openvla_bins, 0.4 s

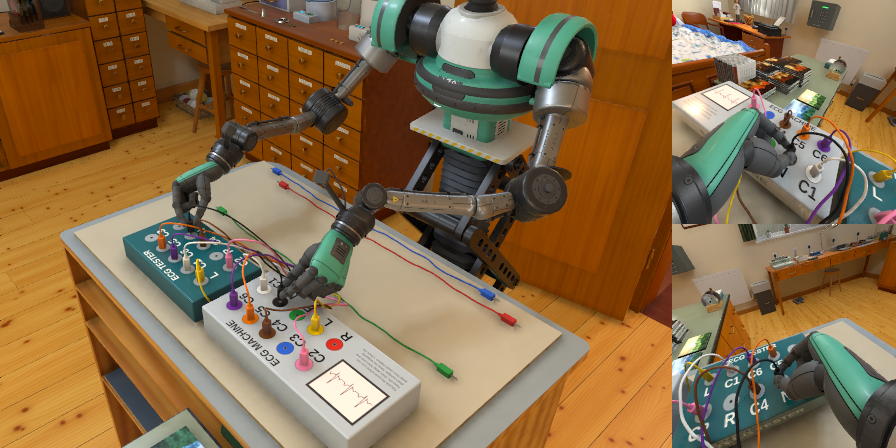R -305 -7 1267, 5 97 -24, -99 2 -13, 0, tips 16 37 124, 16 58 125, 7 45 63, -11 43 56, -22 42 51. L -88 116 1073, -73 59 34, -3 -52 85, 1, tips 17 -35 124, 16 -56 126, 7 -45 63, -10 -43 56, -22 -42 51. Camera 1613, 2 -83 -55

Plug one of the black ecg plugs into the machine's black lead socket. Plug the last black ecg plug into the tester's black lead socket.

128 129 128 128 128 128 0 128 128 128 128 128 128 128 128 128 128 128 128 128 128 128 128 128 128 128 128 128 1 127 129 128 128 128 128 128 128 128 128 128 128 128 128 128
